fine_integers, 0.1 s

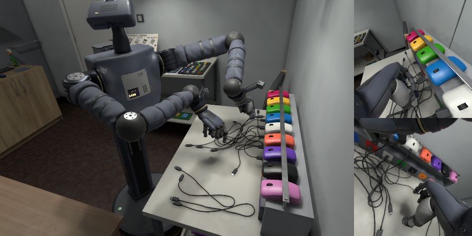R 433 167 104, -1 -1 -100, 96 28 -1, 50, tips 15 2 124, 15 91 125, 6 43 74, -10 40 66, -21 39 59. L 490 365 137, 37 11 -92, 47 -88 8, 0, tips 19 -38 106, 19 -52 108, 6 -45 63, -10 -43 56, -22 -42 51. Base. Camera 947 -410 672, -69 51 -51, 63 77 -8
43344,16745,10380,-18845,-25108,129,4978,1520,229,12439,1541,9077,12510,598,4338,7436,-1006,4030,6622,-2101,3884,5928,49029,36530,13656,-29685,-7630,-6085,0,1896,-3823,10647,1906,-5157,10826,636,-4466,6271,-1015,-4308,5550,-2201,-4197,5054,0,0,0

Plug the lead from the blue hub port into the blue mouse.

43958,17285,10095,-19248,-24770,-7,4994,1496,255,12446,1548,9045,12506,596,4339,7445,-1015,4037,6682,-2069,3882,5936,49094,36385,13692,-29922,-7434,-6268,16,1847,-4617,10222,2112,-4329,10293,633,-4469,6289,-1064,-4262,5596,-2146,-4155,5090,-2,1,1
